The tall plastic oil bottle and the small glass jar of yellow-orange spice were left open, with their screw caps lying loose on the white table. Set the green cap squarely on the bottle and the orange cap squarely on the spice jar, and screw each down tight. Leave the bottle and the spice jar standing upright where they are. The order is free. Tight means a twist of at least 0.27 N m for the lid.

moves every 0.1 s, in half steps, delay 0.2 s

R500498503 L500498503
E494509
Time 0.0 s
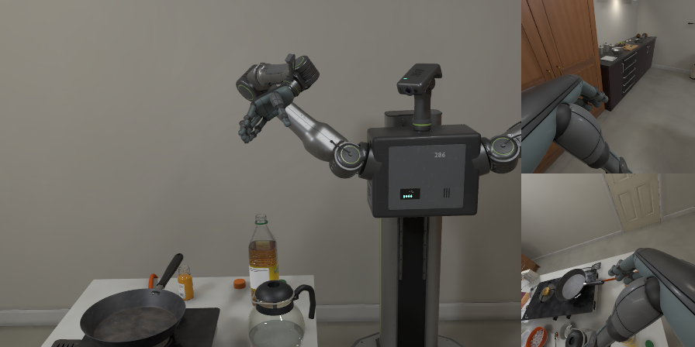C515 R501575642492558419405522525114t518487647i525624648m505625649r485625645l467623622e494555752 L735593626473584453427515567114t518513647i525376648m505376649r485375645l467377622e797571721

E481530
E467551
E464557
E474541
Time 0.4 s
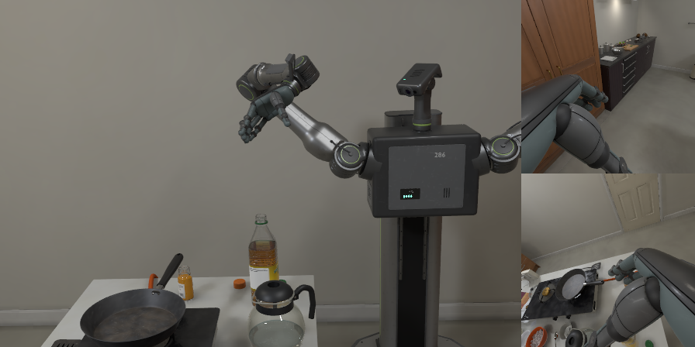C515 R501575642492558419405522525114t518487647i525624648m505625649r485625645l467623622e494555752 L735593627473584453427515567114t518513647i525376648m505376649r485375645l467377622e796570722

hold
hold
hold
hold
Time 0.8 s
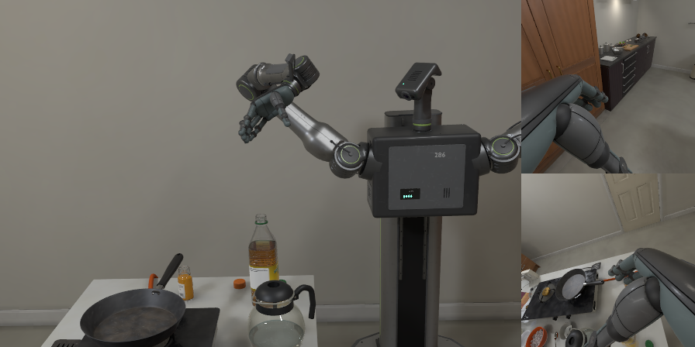C515 R501575642492559419405522525114t518487647i525624648m505625649r485625645l467623622e494555752 L735593626473584453427515567114t518513647i525376648m505376649r485375645l467377622e796570722

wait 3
R501494503 L501494503e502498497
R501486503e500486500 L501486503e502490497
R501474503e498476499 L501474503e502478497
R501464503e498464499 L501464503e501464498
R501452503e500454500 L501452503e499452502
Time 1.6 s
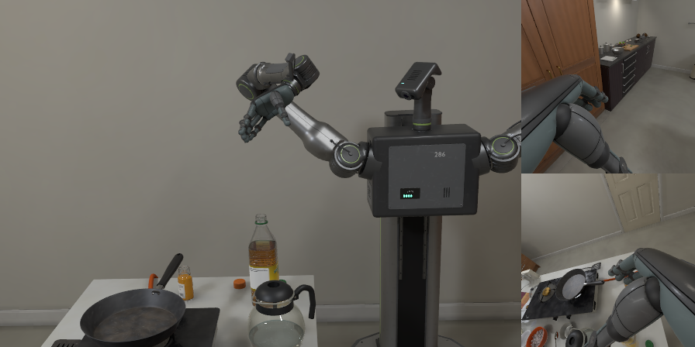C515 R501574642492558419405522525114t518487647i525624648m505625649r485625645l467623622e494553752 L735592626473584453427515567114t518513647i525376648m505376649r485375645l467377622e797569721

R501444503e506444502 L501442503e493438510
R499434504e513436506 L501434503e485426522
R499438504e509440504 L501438503e489432517
R499444504e504446501 L499444504e496442507
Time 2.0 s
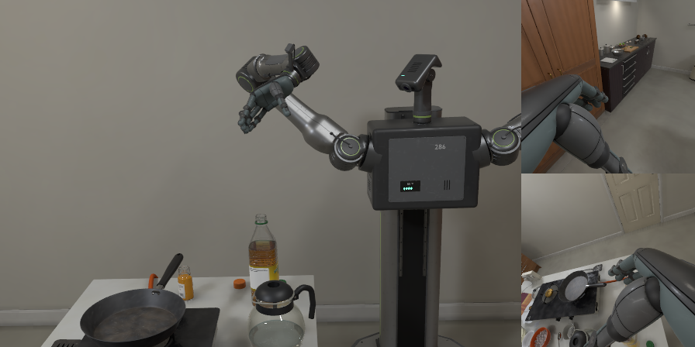C515 R501564642492558419405522524114t518487647i525624648m505625649r485625645l467623622e495544753 L735582626473584453427514567114t518513647i525376648m505376649r485375645l467377622e796559723

R499448502e498450499 L499448502e501450498
R500448500e498450499 L499448502e501450498
R499446502e500448500 L501448503e500448500
R501446503e502448501 L501446503e498446503
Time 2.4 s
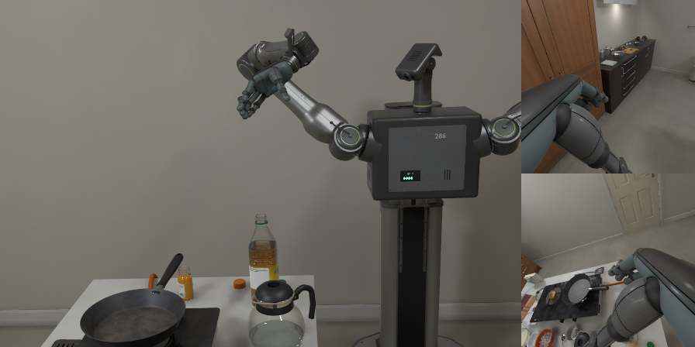C515 R501555642492559419405522525114t518487647i525624648m505625649r485625645l467623622e496534753 L735573626473584453427515567114t518513647i525376648m505376649r485375645l467377622e795548724

R501448506e500450500 L499446504e500450500
R499448504e500448500 L501446503e499448502
R501450503e498450499 L501448503e501452498
R499448502e500448500 L501448503e499448502
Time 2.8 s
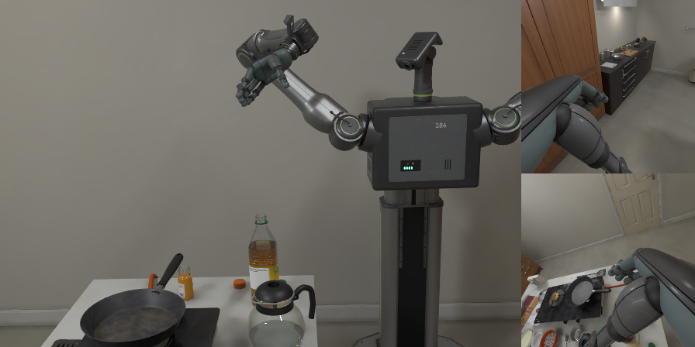C515 R501546642492559419405522525114t518487647i525624648m505625649r485625645l467623622e496525753 L735564627473584453427515567114t518513647i525376648m505376649r485375645l467377622e795539724

R501450503e500450500 L501450503e501452498
R501448503e502450501 L501448503e499450502
R501450503e498452499 L501452503e502454497
R501450503e498450499 L501450503e502452497
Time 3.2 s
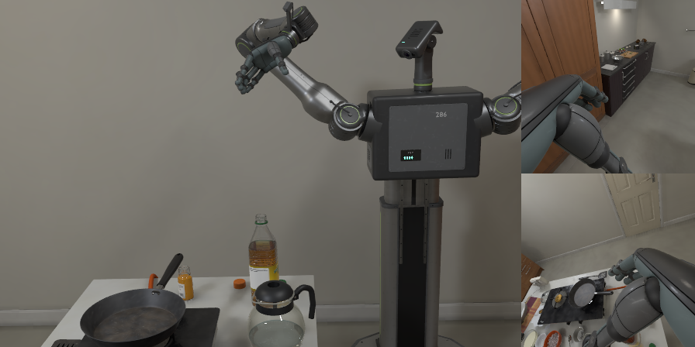C515 R501537642492559419405522525114t518487647i525624648m505625649r485625645l467623622e496516753 L735555626473584453427514567114t518513647i525376648m505376649r485375645l467377622e795530724

R501448503e498450499 L501448503e501450498
R501446503e502448501 L501446503e498446503
R499448504e500450500 L501450503e500450500
R499450504e500450500 L499450504e500450500
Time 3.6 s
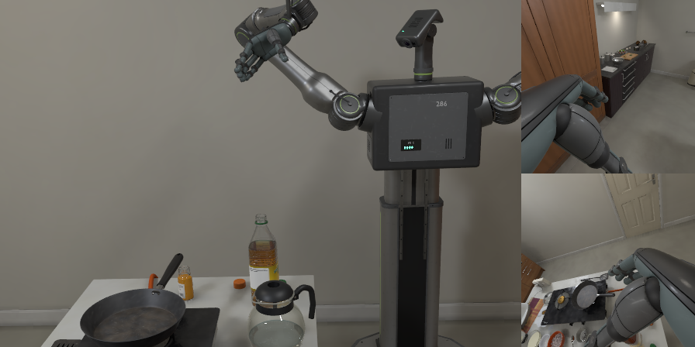C515 R501528642492558419405522524114t518487647i525624648m505625649r485625645l467623622e496507753 L735546626473584453427515567114t518513647i525376648m505376649r485375645l467377622e795521724

R501450503e498450499 L499450504e500450500
R501450503e498450499 L501448503e501450498
R501454503e493454496 L501454503e507460490
R501462503e487462494 L501462503e516474477
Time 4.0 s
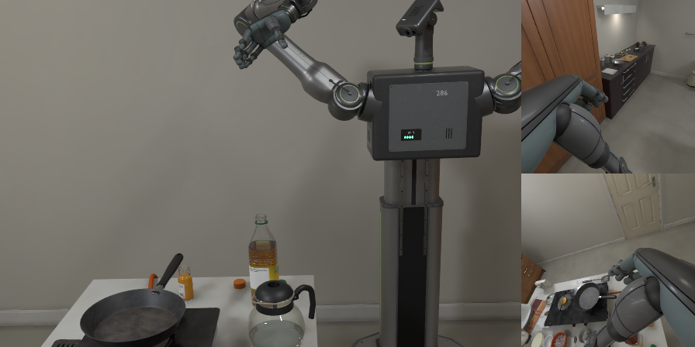C515 R501519642492558419405522525114t518487647i525624648m505625649r485625645l467623622e496498753 L735537627473584453427515567114t518513647i525376648m505376649r485375645l467377622e795512724

R501474503e490474493 L499474502e513484480
hold
hold
R499496504
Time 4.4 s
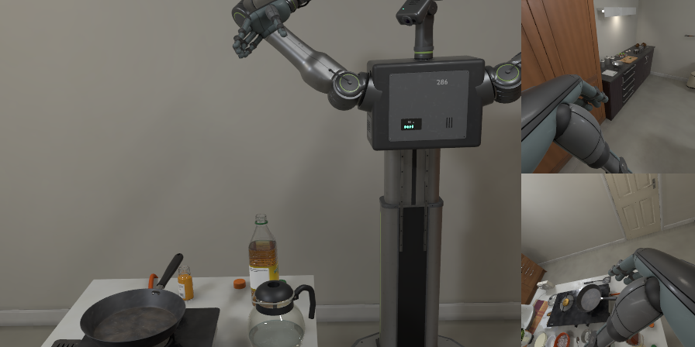C515 R501513642492559419405522525114t518487647i525624648m505625649r485625645l467623622e494493752 L735531626473584453427515567114t518513647i525376648m505376649r485375645l467377622e797509721

L501496506
hold
hold
hold
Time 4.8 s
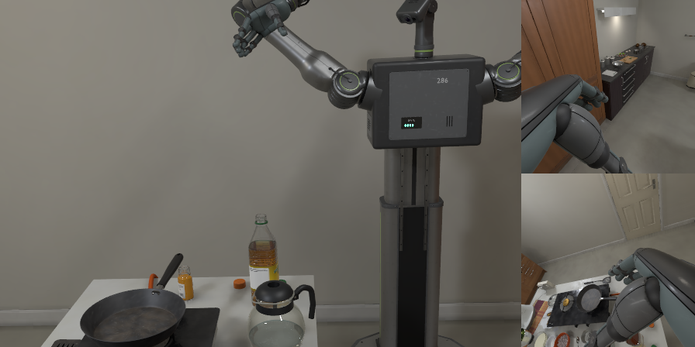C515 R501513642492558419405522525114t518487647i525624648m505625649r485625645l467623622e494493752 L735531627473584453427515567114t518513647i525376648m505376649r485375645l467377622e797509721

R502500501
R504504498499498497500
R509512494502494494500
R515522488502490489500
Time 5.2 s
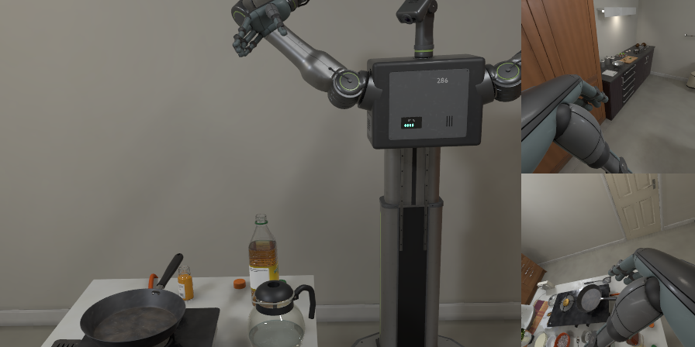C515 R501513642492559419405522524114t518487647i525624648m505625649r485625645l467623622e494493752 L735531626473584453427515567114t518513647i525376648m505376649r485375645l467377622e797509721

R521532483506486485500
R527542477506484480500
R535550473508480477500
R545556470507478471500
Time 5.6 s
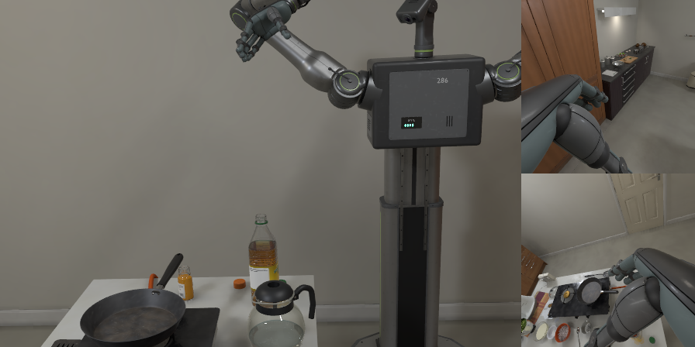C515 R505517639502560420406528519114t518487647i525624648m505625649r485625645l467623622e491495750 L735531626473584453427515567114t518513647i525376648m505376649r485375645l467377622e797509721

R555558469507474468500
R563562470507472464500
R571562470506470458500
R578562470506468451500
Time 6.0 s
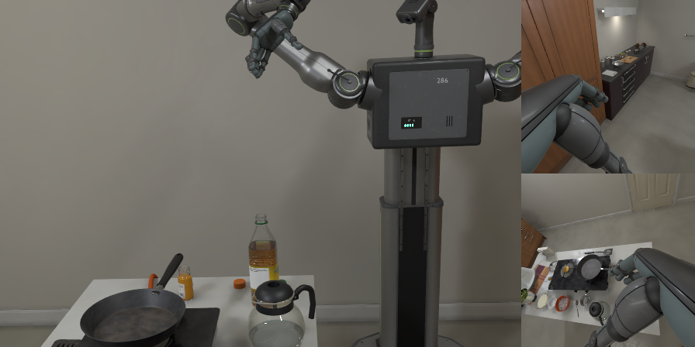C515 R514528633523562425410543508114t518487647i525624648m505625649r485625645l467623622e487499745 L735531626473584453427515567114t518513647i525376648m505376649r485375645l467377622e797509721

R584558472506468448500
R589550476505468443500
R594542479503470439500
R596530480500472435500
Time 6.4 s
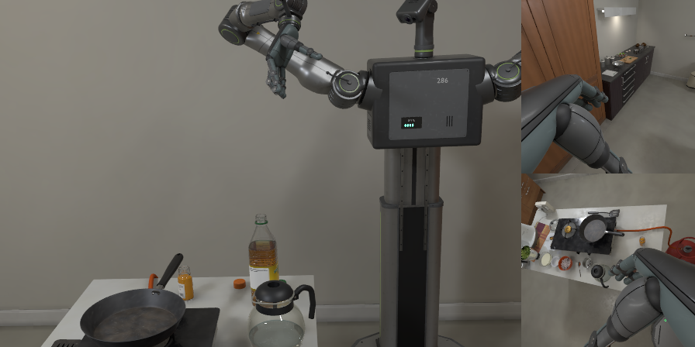C515 R529539628553553434426567495114t518487647i525624648m505625649r485625645l467623622e480507737 L735531626473584453427515567114t518513647i525376648m505376649r485375645l467377622e797509721

R592520482501474431500e463568458
R584506482499478427500e465574459
R576494481498484424500e463588458
R561484478498490421500
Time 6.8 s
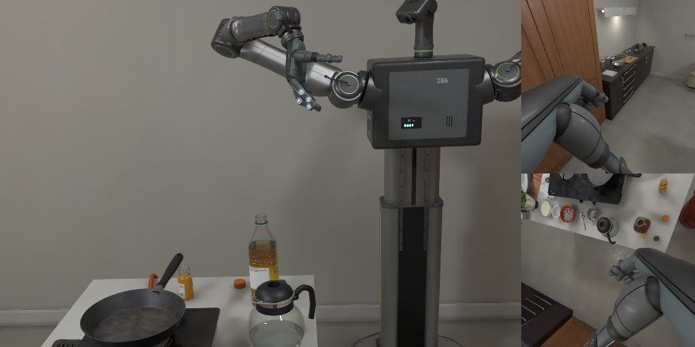C515 R547543625580527446460591486114t518487647i525624648m505625649r485625645l467623622e473519730 L735531626473584453427515567114t518513647i525376648m505376649r485375645l467377622e797509721

R544476474499494420500
R526474469498500417500
R506472463501506416500
R486472459504514416500
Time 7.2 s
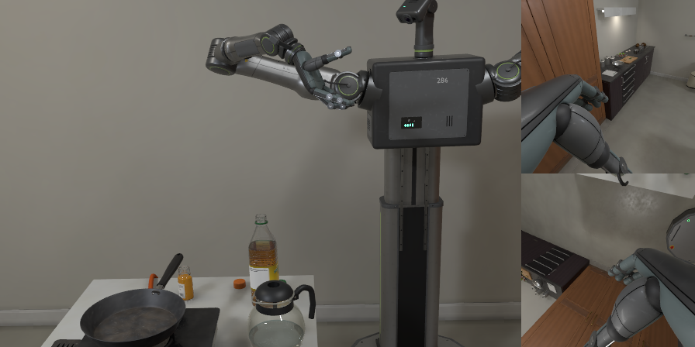C515 R558539620586485451508598484114t518487647i525624648m505625649r485625645l467623622e467536723 L735531626473584453427515567114t518513647i525376648m505376649r485375645l467377622e797509721

R472474459510518417500
R462482460516522419500
R455492460521524422500
R448506460524526425500
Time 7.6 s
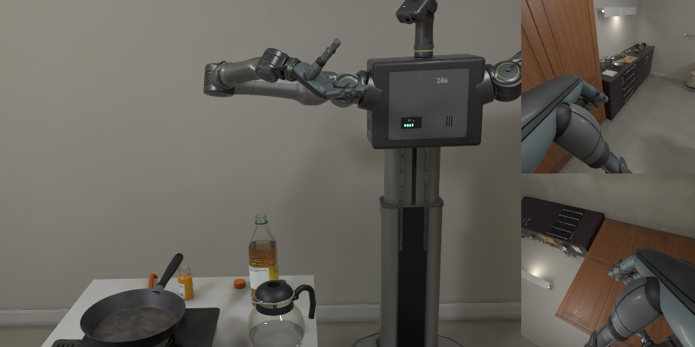C515 R555532612564448443554583485114t518487647i525624648m505625649r485625645l467623622e465553719 L735531626473584453427515567114t518513647i525376648m505376649r485375645l467377622e797509721

R441520458528526430500
R439538459533526433500
R436554462535526437500
R439572466539526439500
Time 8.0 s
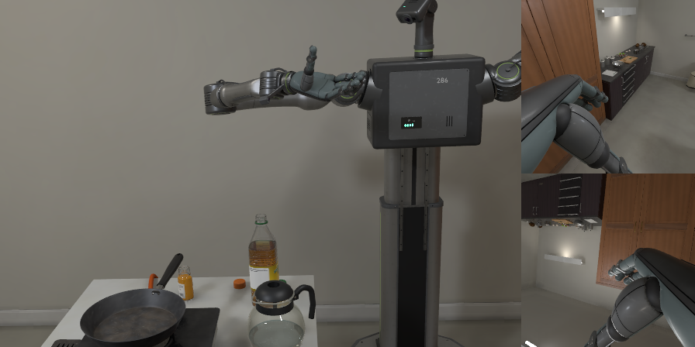C515 R542534602522438424586549485114t518487647i525624648m505625649r485625645l467623622e465569718 L735531626473584453427515567114t518513647i525376648m505376649r485375645l467377622e797509721

R444586469542524444500
R451598476545522448500
R459606482546520454500
R468610490546518456500
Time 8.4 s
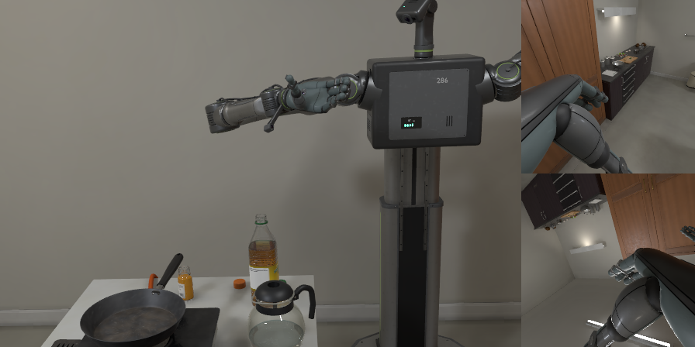C515 R532547595493454411595524480114t518487647i525624648m505625649r485625645l467623622e467583718 L735531626473584453427515567114t518513647i525376648m505376649r485375645l467377622e797509721

R478614497547516462500
R487614505548512465500
R495612511546510468500
R503606517543508471500
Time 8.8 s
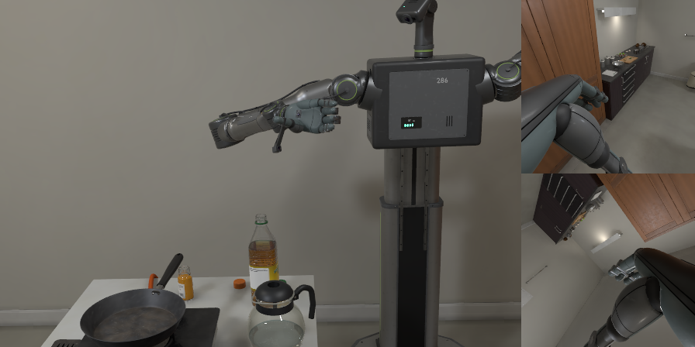C515 R525569592474485405596505473114t518487647i525624648m505625649r485625645l467623622e470595719 L735531626473584453427515567114t518513647i525376648m505376649r485375645l467377622e797509721

R510600521540506474500
R513592523538504475500
R516584526536502479500
R516572526532500481500
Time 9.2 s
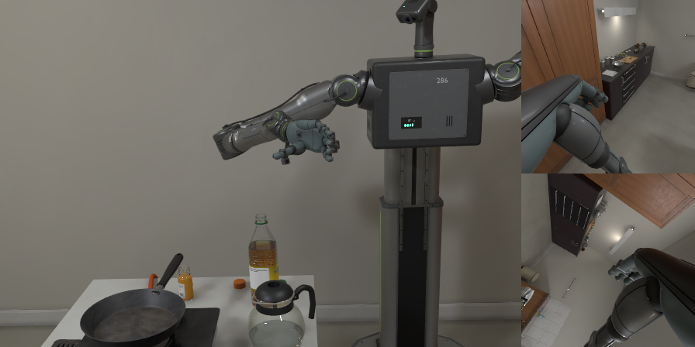C515 R525590595470515406595496469114t518487647i525624648m505625649r485625645l467623622e473604721 L735531626473584453427515567114t518513647i525376648m505376649r485375645l467377622e797509721

R518562524527498485500
R518552524525498488500
R517542521521498490500
R512532518517500492500
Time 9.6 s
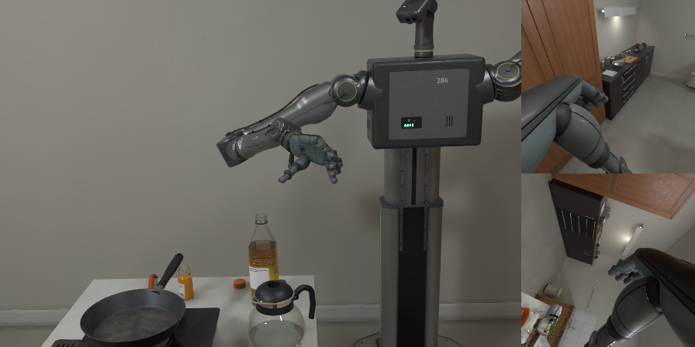C515 R528604599472535411594491467114t518487647i525624648m505625649r485625645l467623622e475609722 L735531626473584453427515567114t518513647i525376648m505376649r485375645l467377622e797509721

R510524514512500493500
R506514509
hold
hold
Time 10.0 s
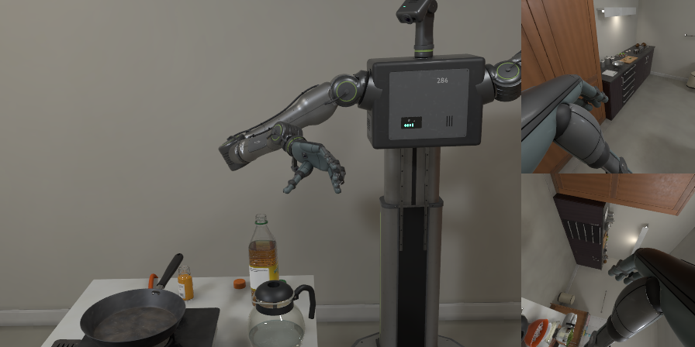C515 R531610602474545414594490467114t518487647i525624648m505625649r485625645l467623622e476612722 L735531626473584453427515567114t518513647i525376648m505376649r485375645l467377622e797509721

hold
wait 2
R501496506
hold
R501496506
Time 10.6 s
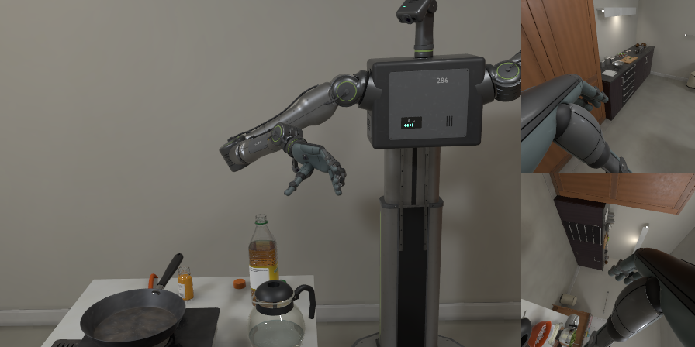C515 R531611602474545415594490467114t518487647i525624648m505625649r485625645l467623622e476612722 L735531626473584453427515567114t518513647i525376648m505376649r485375645l467377622e797509721

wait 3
Rm500499500
Ri498500500m500482499r500490501l500498501
Ri495500500m500452485r500456495l502476508
Ri494500500m502435458r502427464l506439497
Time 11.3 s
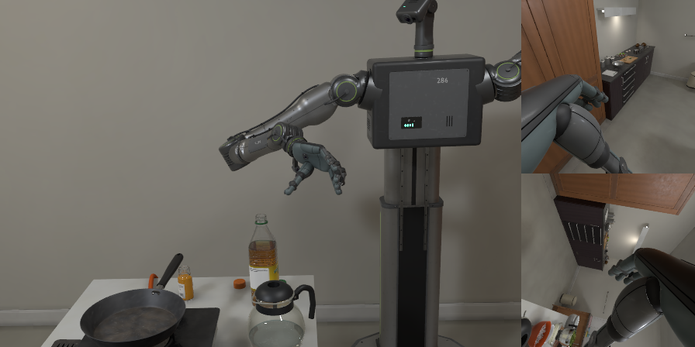C515 R531611602474545415594490467114t518487647i525624648m505624649r485625645l467623622e476611723 L735531626473584453427515567114t518513647i525376648m505376649r485375645l467377622e797509721

Ri495500500m503448444r503437440l509427465
Rm503475456r502468446l506451443
Ri499500500m501494479r501494472l502483454
Rm500499494l500500481
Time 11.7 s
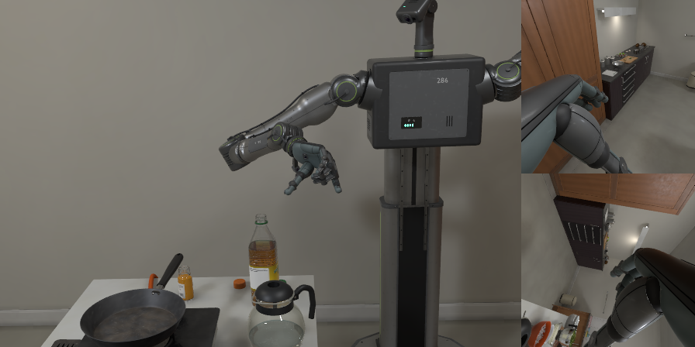C515 R531611602475545415594490467083t518487647i518623648m507553595r488547591l475545594e476611723 L735531626473584453427515567114t518513647i525376648m505376649r485375645l467377622e797509721

Rm500500498r501500497l500502495
R502504504504502498500t500503501i500492502r500501495l501501497
R506516506506506494500t500507501i500488501r500501495
R512532511510512492500t500510501
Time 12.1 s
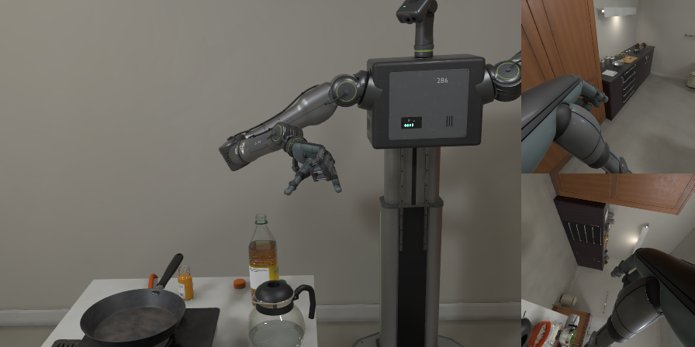C515 R531611602474545415594490467083t518487647i518624648m507552589r488547583l474546573e476611722 L735531626473584453427515567114t518513647i525376648m505376649r485375645l467377622e797509721

R513550516514518490500t500511500i500492499
R516568523516524487500t500510500i500492500
R515586532517530485500t500510500i500490500
R514598541518534483500t500511500i500489500
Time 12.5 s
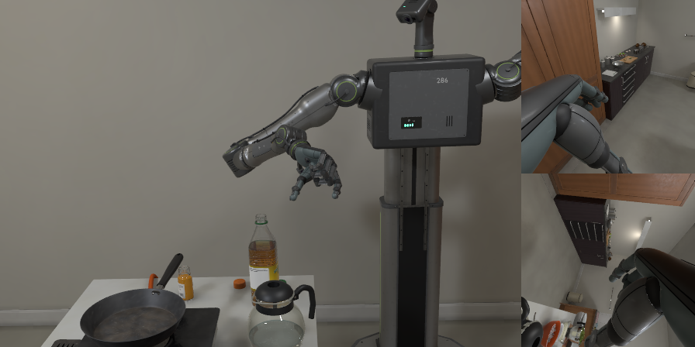C515 R533618604470552420590488459064t518499648i518610649m508552588r488548579l475546571e483623722 L735531626473584453427515567114t518513647i525376648m505376649r485375645l467377622e797509721

R509606547518536483500t500511500i500489500
R505606554516536484500t500511500i500494500
R500608558515538486500t500509500i500495500
R493606560515538488500t500501500i500496500l500500499
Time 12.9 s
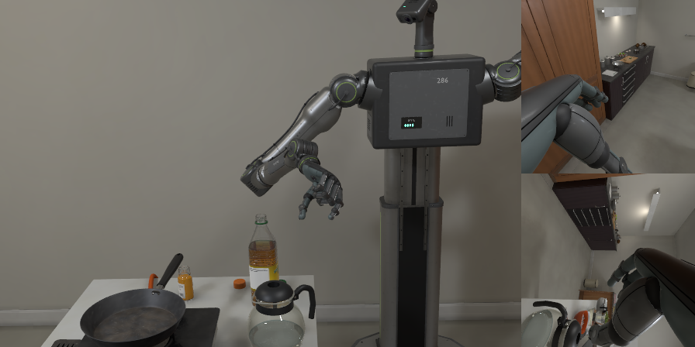C515 R534636612461564433578485440044t518512648i518596649m508552588r488548579l475546571e501643729 L735531626473584453427515567114t518513647i525376648m505376649r485375645l467377622e797509721

R489604563515538488500t500511499i501484499m500500497r500500497l500501498
R482600565514540490500t500501500i500498500m499500500r500500499l500500499
R477596566513542495500t500504500i500497500m500500501
R470586566514542497500t500497500i499507500r500500502l500500501
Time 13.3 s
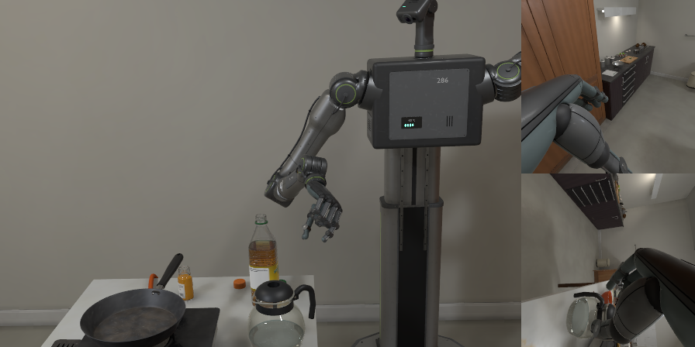C515 R533655623453573449561485422030t518521648i519586649m508552587r488548577l475547570e520655743 L735531626473584453427515567114t518513647i525376648m505376649r485375645l467377622e797509721

R463574562514540500500r500500501
R458560556513538502500
R451548547512536503500
R449540536511530505500
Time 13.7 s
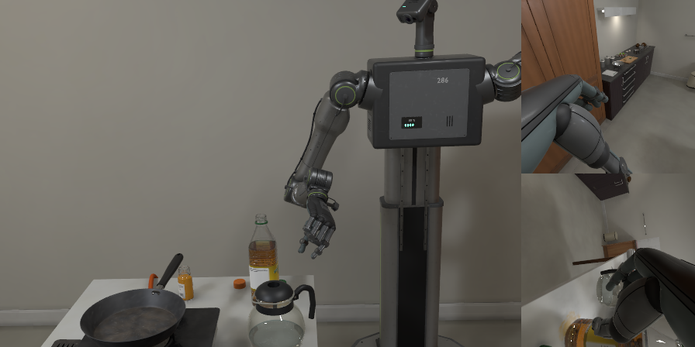C515 R527671635445577469539491408034t518520648i518591649m508552589r488548579l474547571e534660753 L735531626473584453427514567114t518513647i525376648m505376649r485375645l467377622e797509721

R448536523510524507500
R453534512508518506500
R463532504
R477526502
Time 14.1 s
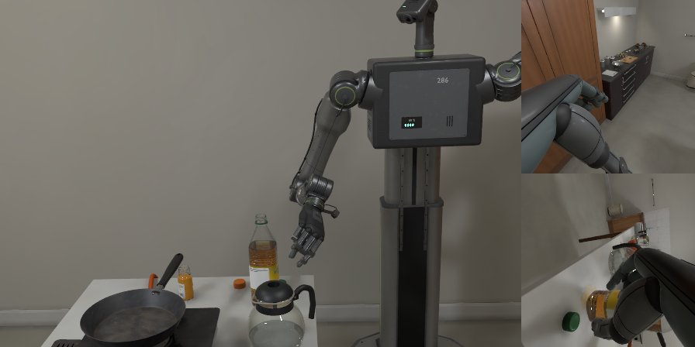C515 R518678641439577484522498403034t518519648i518592649m508552589r488548579l474547571e535660754 L735531626473584453427514567114t518513647i525376648m505376649r485375645l467377622e797509721

hold
R495504504
hold
hold
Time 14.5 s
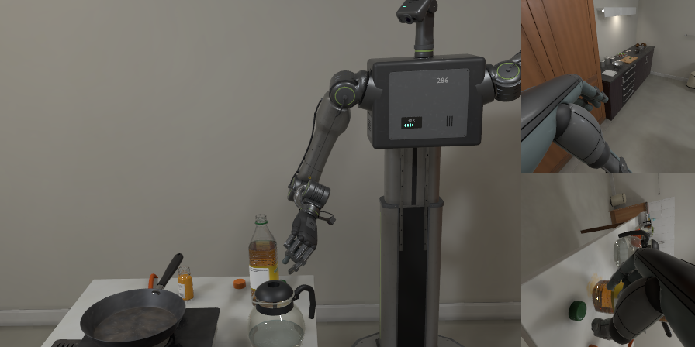C515 R514683642437577487519500402034t518519648i518592649m508552589r488548579l474547571e534660755 L735531626473584453427514567114t518513647i525376648m505376649r485375645l467377622e797509721

hold
hold
R497500501
hold
R497500501
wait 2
R494514506
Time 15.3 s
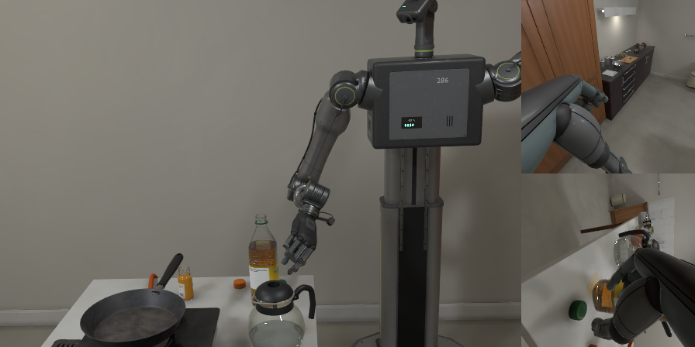C515 R514683641437577487520500402034t518519648i518592649m508552589r488548579l474547571e533659755 L735531626473584453427514567114t518513647i525376648m505376649r485375645l467377622e797509721

R489532509
R483546510
R482550509
R481548507500500500500
R482544505
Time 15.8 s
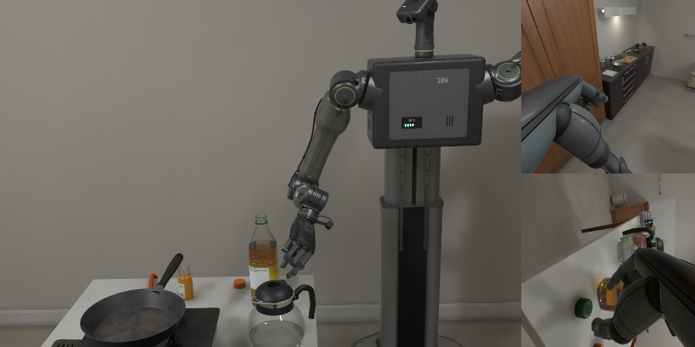C515 R512688642437577487520500402034t518519648i518592649m508552589r488548579l474547571e534659758 L735531626473584453427514567114t518513647i525376648m505376649r485375645l467377622e797509721

R484534502
R487524501
R492512502
hold
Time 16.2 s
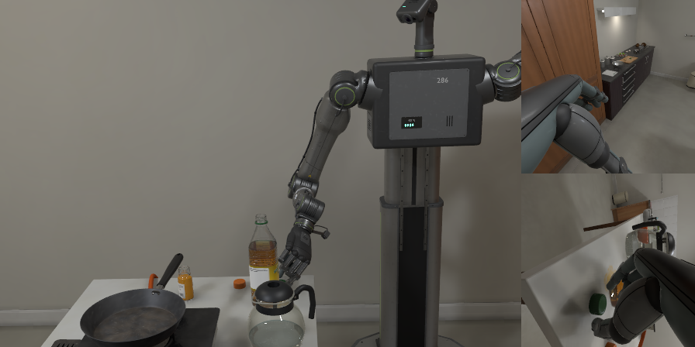C515 R509696643437577488519500402034t518519648i518592649m508552589r488548579l474547571e534659759 L735531626473584453427514567114t518513647i525376648m505376649r485375645l467377622e797509721

hold
R499500502
hold
Rt500502500i500499500
Rt500506500i500496500
hold
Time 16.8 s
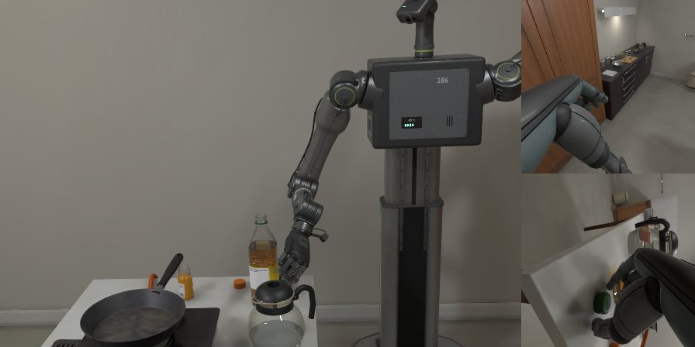C515 R508697643437577488519500402034t518520648i518592649m508552589r488548579l474547571e534658759 L735531626473584453427514567114t518513647i525376648m505376649r485375645l467377622e797509721

Ri500496500
Rt500504500i500497500
Ri500497500
Rt500503500i500497500
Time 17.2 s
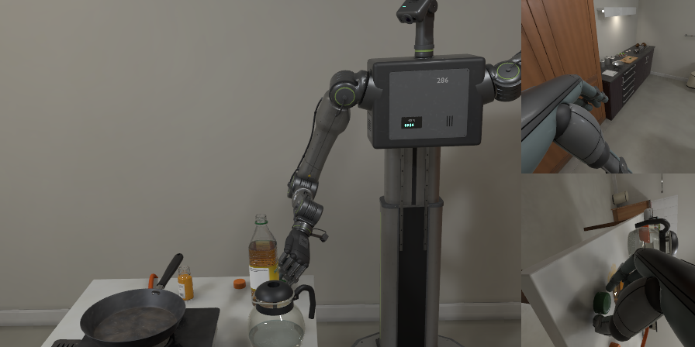C515 R508697643437577488519500402026t518525648i518587649m508552589r488548579l474547571e534658759 L735531626473584453427514567114t518513647i525376648m505376649r485375645l467377622e797509721

Rt500503500i500497500
Rt500504500i500497500
Ri500497500
Rt500504500i500497500
Rt499504500i499497500
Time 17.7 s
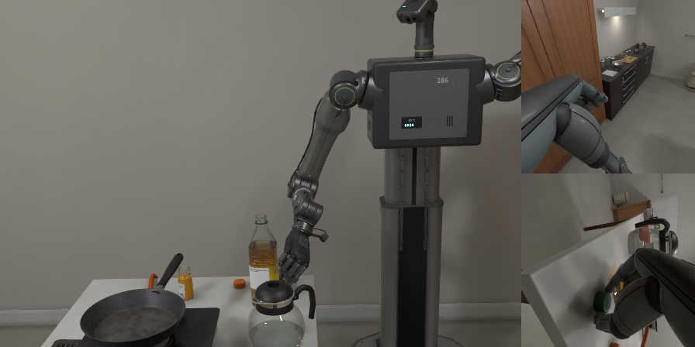C515 R508697643437577488519500402020t518530648i518584649m508552589r488548579l474547571e534658759 L735531626473584453427514567114t518513647i525376648m505376649r485375645l467377622e797509721

Rt500504499i500496499m500500499
Rt501517495i502484496m500500497r500500497l501500498
Rt503528490i505472491m500500496r500500496l501500497
Rt503532488i505468489m500500496
Rm500500496r500500496l501501497
